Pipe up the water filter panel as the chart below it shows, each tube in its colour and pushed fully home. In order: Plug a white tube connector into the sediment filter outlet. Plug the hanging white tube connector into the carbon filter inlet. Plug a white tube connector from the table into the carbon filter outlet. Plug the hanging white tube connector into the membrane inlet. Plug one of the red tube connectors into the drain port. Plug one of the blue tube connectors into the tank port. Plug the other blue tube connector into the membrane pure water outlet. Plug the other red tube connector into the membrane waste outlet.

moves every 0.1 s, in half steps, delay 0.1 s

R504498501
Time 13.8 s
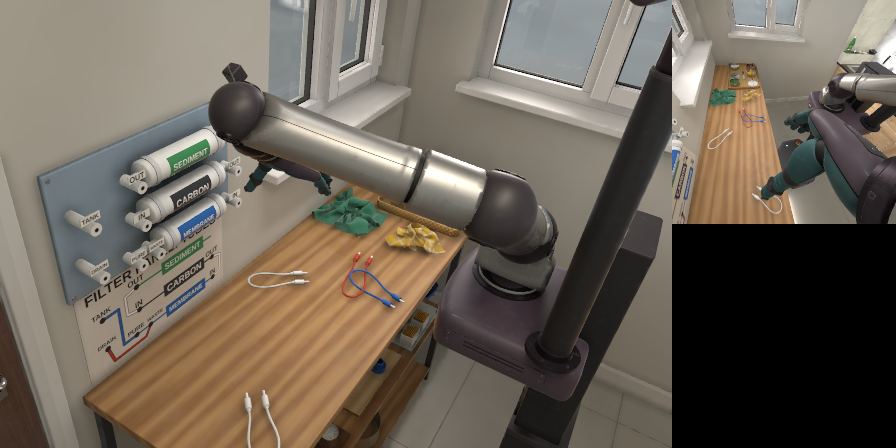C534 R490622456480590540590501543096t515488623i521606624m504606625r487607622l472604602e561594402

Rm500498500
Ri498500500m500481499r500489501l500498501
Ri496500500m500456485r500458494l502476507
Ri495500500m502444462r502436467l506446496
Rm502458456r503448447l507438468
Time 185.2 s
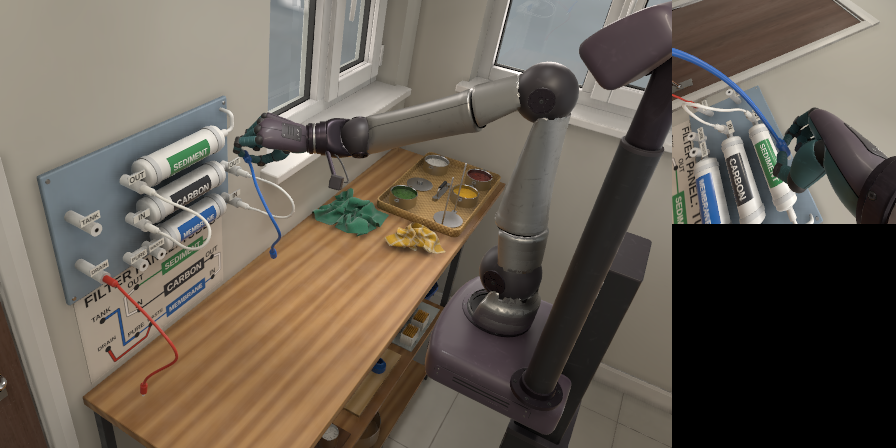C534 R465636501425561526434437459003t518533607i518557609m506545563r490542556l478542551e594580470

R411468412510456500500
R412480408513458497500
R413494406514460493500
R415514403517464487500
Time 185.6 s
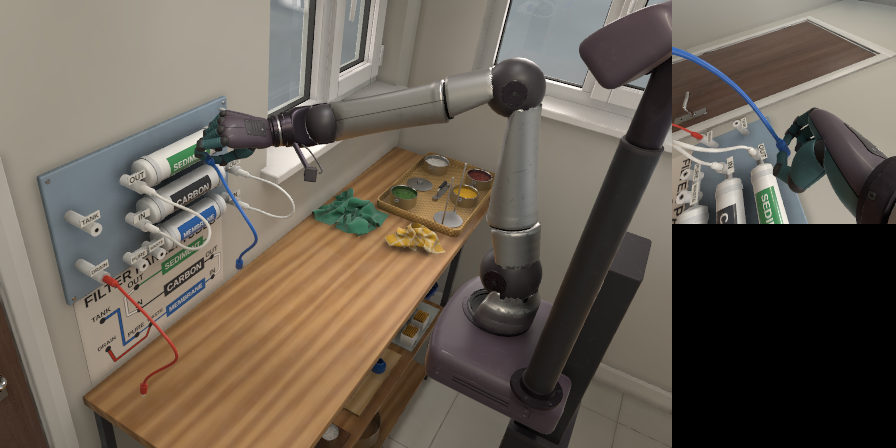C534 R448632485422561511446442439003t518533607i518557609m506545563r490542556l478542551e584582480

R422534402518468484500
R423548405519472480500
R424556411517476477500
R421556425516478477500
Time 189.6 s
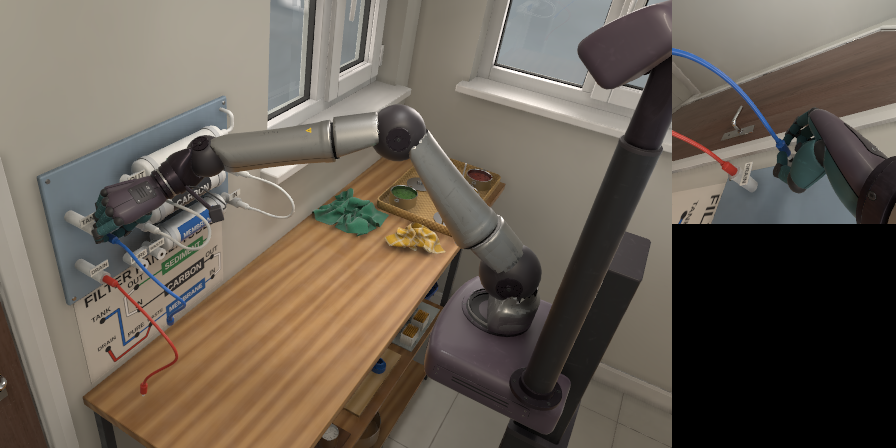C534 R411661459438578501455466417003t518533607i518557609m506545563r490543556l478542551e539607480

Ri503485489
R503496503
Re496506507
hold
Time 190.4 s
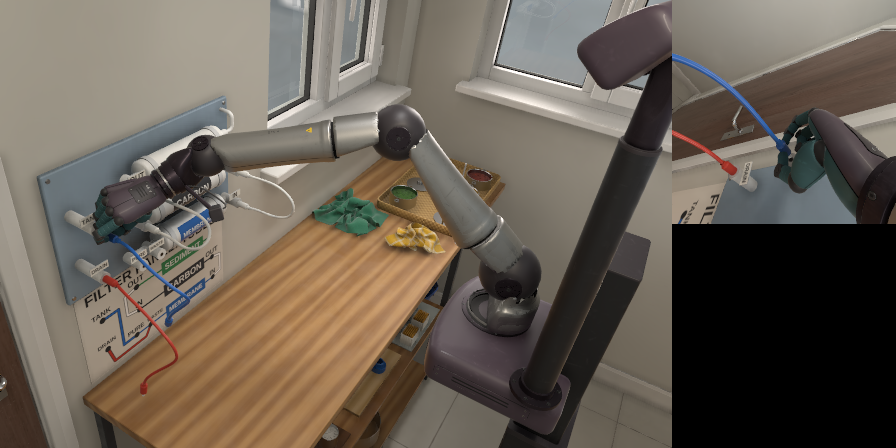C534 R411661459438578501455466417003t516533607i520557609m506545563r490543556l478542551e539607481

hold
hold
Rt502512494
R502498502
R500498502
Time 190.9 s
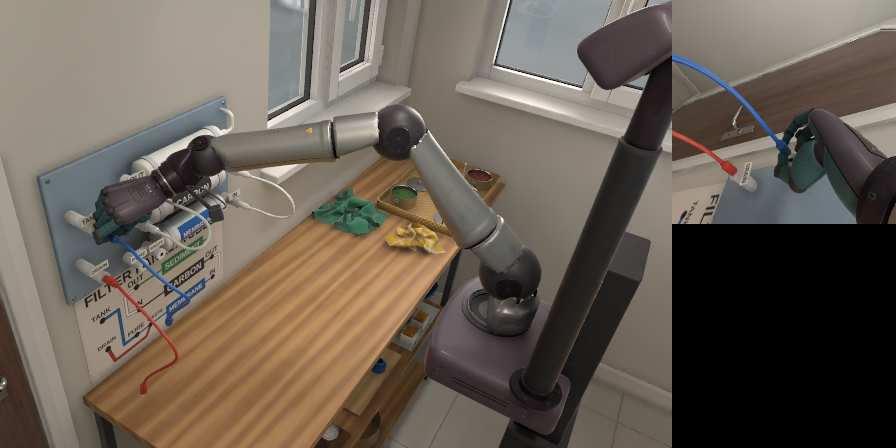C534 R411661459438578501455466417003t516533607i520557609m506545563r490543556l478542551e539607481

R497498503500498498500
hold
R499496504
R499498504
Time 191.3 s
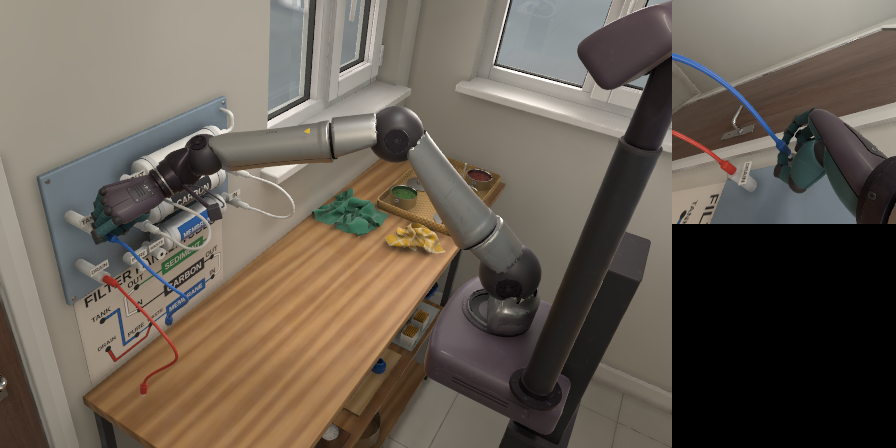C534 R410661459438579501456466417003t517533607i520557609m506545563r490543556l478542551e538608481

R499496504
R499496504
R499496504
R499498506
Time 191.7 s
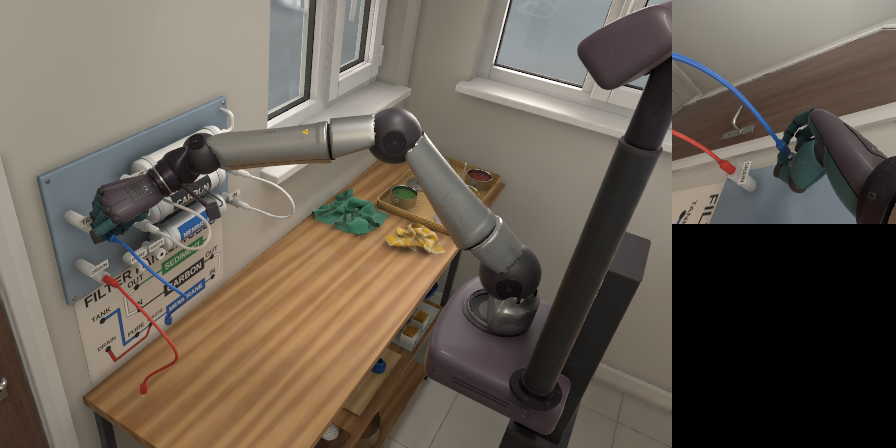C534 R409661460439579500456466417003t517533607i520557609m506545563r490543556l478542551e537609481

R499498506
R504498501t502512494i502485489
hold
hold
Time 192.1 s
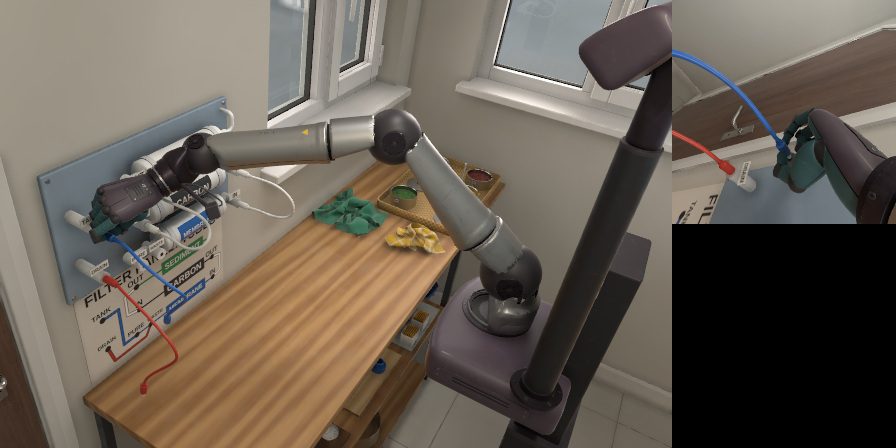C534 R409661460439579500456466417003t518533607i520557609m506545563r490543556l478542551e537609481

hold
hold
hold
hold
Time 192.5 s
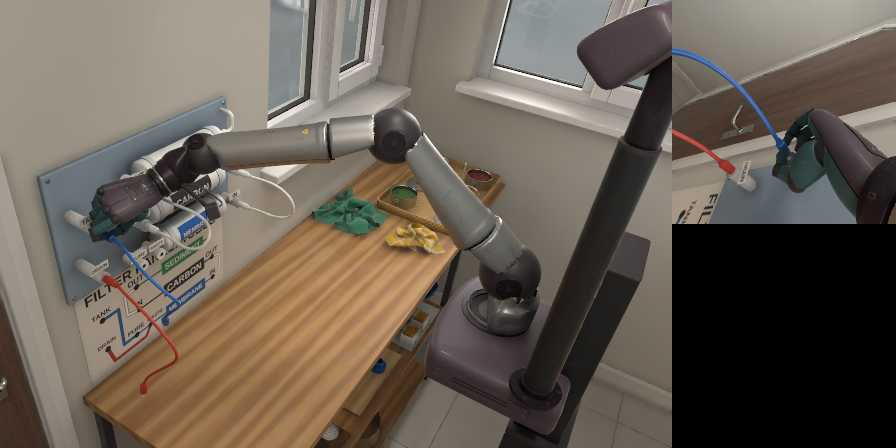C534 R409661460439579501456466417003t519533607i518557608m506545563r490543556l478542551e537609481

R503498503
R501498504500502502500
hold
R501498504
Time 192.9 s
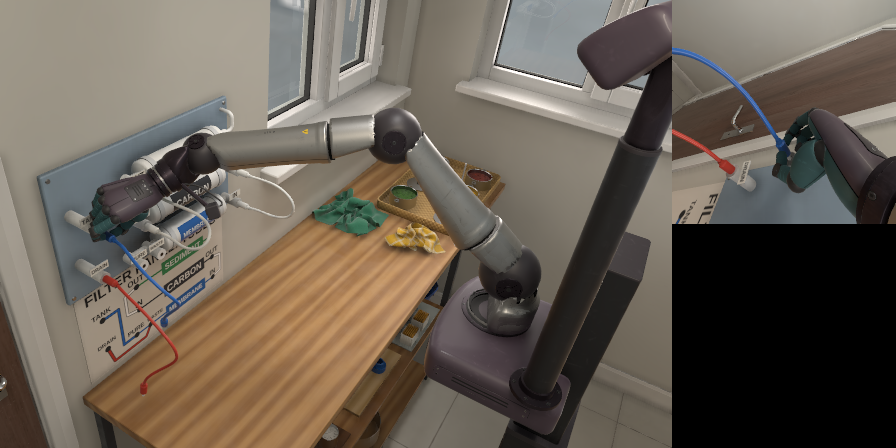C534 R409661460439579501456466417003t519533607i518557608m506545563r490543556l478542551e537609481

R499496506
hold
R504498501
hold
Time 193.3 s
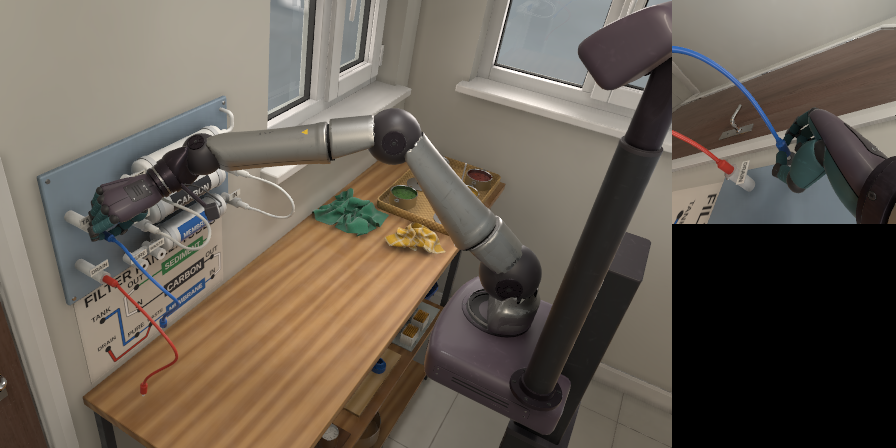C534 R408661460438578501455466417003t519532607i518557608m506545563r490543556l478542551e537609481

hold
R506498501
hold
hold
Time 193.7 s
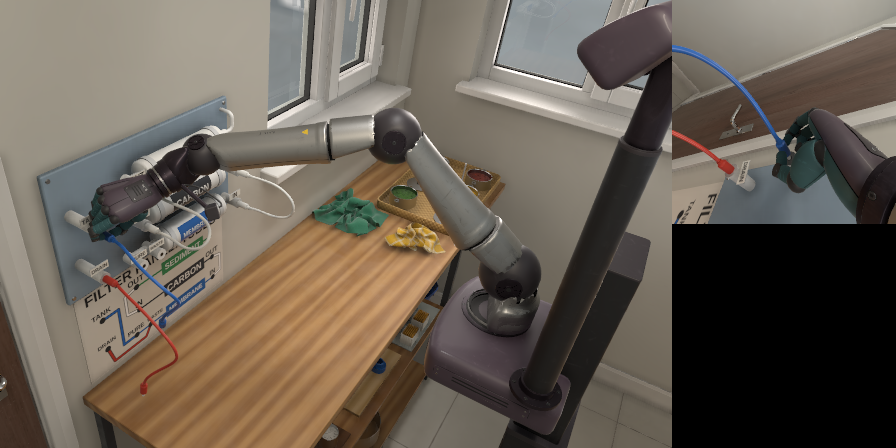C534 R409661460438578501455466417003t519533607i518557608m506545563r490543556l478542551e537609481

hold
R503498507t501515492i504483488
R500498508t501520489i505479484
R497498512t501521488i505479483
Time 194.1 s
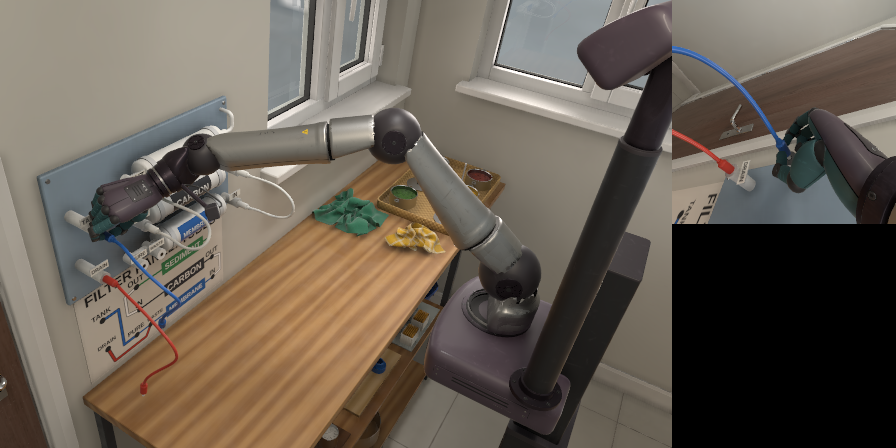C534 R409661460438579501455466417003t519533607i518557608m506545563r490543556l478542551e537609481

R497498514500500500500
R495498515
R492498517
R489498520
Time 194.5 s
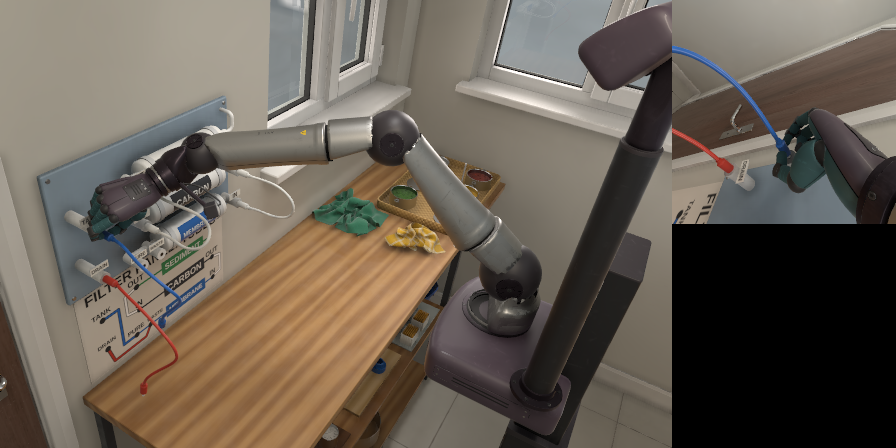C534 R408661461438579500456466417003t518533607i519557608m506545563r490543556l478542551e536610481

R491500521
R491496523
R489496522
R489498520
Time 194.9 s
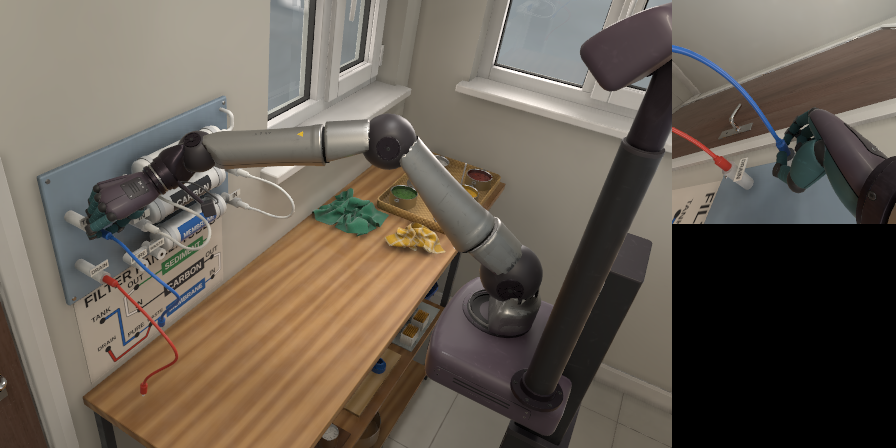C534 R407661462438579500456466417003t519533607i519557608m506545563r490543556l478542551e535612481

R487500520
R489502520
R494502519
R493502523
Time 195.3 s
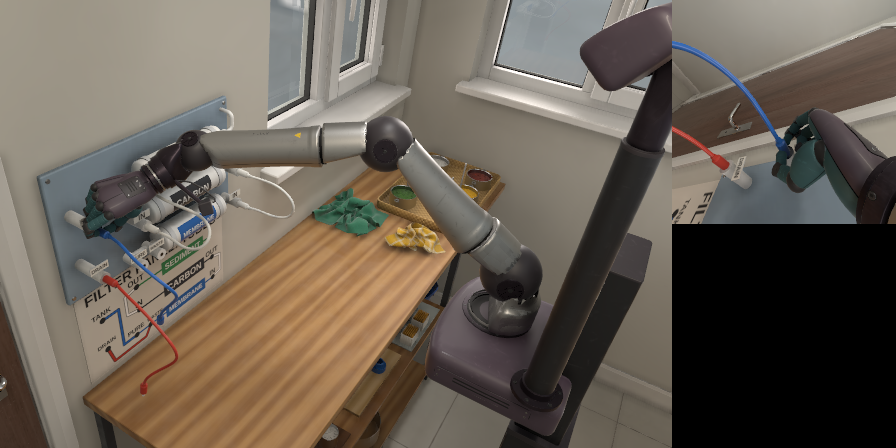C534 R406661462438579500456466417003t519533607i519557608m506545563r490543556l478542551e534613481

R492500525
R490500524t501521487i504479486
hold
R488500524
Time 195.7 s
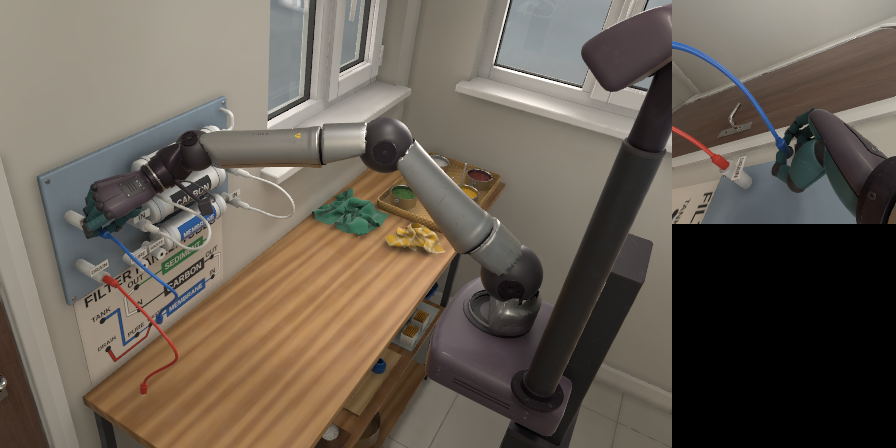C534 R405661462438579500457466417003t520533607i519557608m506545563r490543556l478542551e533614481

hold
R491500523
hold
hold
R499500514t499511494i502488493
